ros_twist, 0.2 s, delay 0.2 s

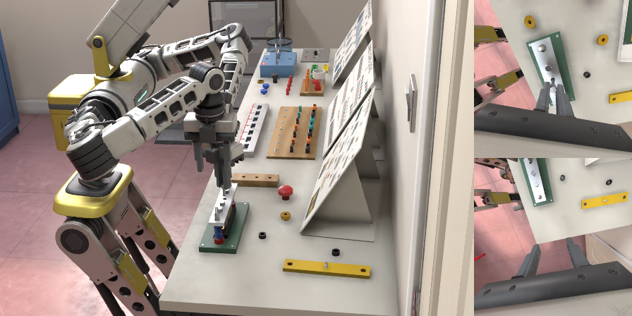R 369 -290 290, 0 0 -100, 100 2 0, 51. L 339 -84 132, 0 0 -100, 88 -48 0, 13. Base. Camera 709 -1606 986, -19 87 -45, 98 19 -5

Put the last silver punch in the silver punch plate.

right_twist: {linear: {x: 0.000, y: 0.000, z: 0.000}, angular: {x: 0.00, y: 0.00, z: 0.00}}
right_gripper: {position: 0.051}
left_twist: {linear: {x: 0.003, y: 0.001, z: -0.023}, angular: {x: 0.00, y: 0.00, z: 0.00}}
left_gripper: {position: 0.000}
cmd_vel: {linear: {x: 0.000, y: 0.000}, angular: {z: 0.00}}
